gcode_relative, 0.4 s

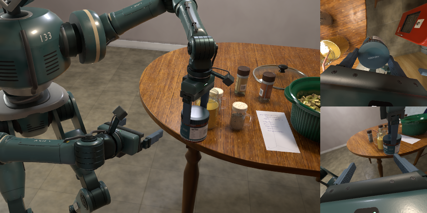R 446 209 147, -47 85 -25, 87 49 4, 110. L 452 391 143, 0 0 -100, 37 -93 0, 82. Camera 1099 -129 674, -72 44 -53, 51 86 3

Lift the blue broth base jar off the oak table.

T1 G91 G1 X4.7 Y9.0 Z-1.0 A1.9 B3.0 C-2.5 S110.0
T2 G91 G1 X-30.7 Y-64.3 Z3.6 A0.2 B0.1 C-15.7 S72.4
